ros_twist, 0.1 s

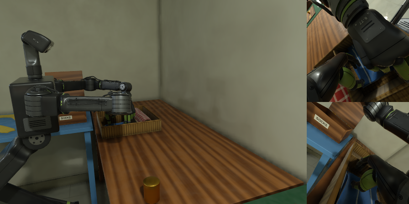R 387 149 45, 4 34 -94, 12 93 34, 42, tips 15 18 125, 24 75 126, 6 76 126, -10 40 66, -22 40 59. L 494 116 45, 5 33 -94, 12 94 33, 41, tips 15 -18 124, 24 -75 126, 6 -75 125, -10 -40 66, -22 -39 60. Base. Camera 122 -1147 488, 40 89 -24, 91 -42 -2

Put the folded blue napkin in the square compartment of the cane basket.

right_twist: {linear: {x: 0.000, y: -0.012, z: 0.146}, angular: {x: 0.00, y: 0.00, z: 0.00}}
right_gripper: {position: 0.041}
right_thumb: {thumb_x: 0.000, thumb_y: 0.000, thumb_z: 0.000}
right_index: {index_x: 0.000, index_y: 0.000, index_z: 0.000}
right_middle: {middle_x: 0.000, middle_y: 0.000, middle_z: 0.000}
right_ring: {ring_x: 0.000, ring_y: 0.000, ring_z: 0.000}
right_little: {little_x: 0.000, little_y: 0.000, little_z: 0.000}
left_twist: {linear: {x: -0.003, y: -0.020, z: 0.146}, angular: {x: 0.00, y: 0.00, z: 0.00}}
left_gripper: {position: 0.042}
left_thumb: {thumb_x: 0.000, thumb_y: 0.000, thumb_z: 0.000}
left_index: {index_x: 0.000, index_y: 0.000, index_z: 0.000}
left_middle: {middle_x: 0.000, middle_y: 0.000, middle_z: 0.000}
left_ring: {ring_x: 0.000, ring_y: 0.000, ring_z: 0.000}
left_little: {little_x: 0.000, little_y: 0.000, little_z: 0.000}
cmd_vel: {linear: {x: 0.000, y: 0.000}, angular: {z: 0.00}}
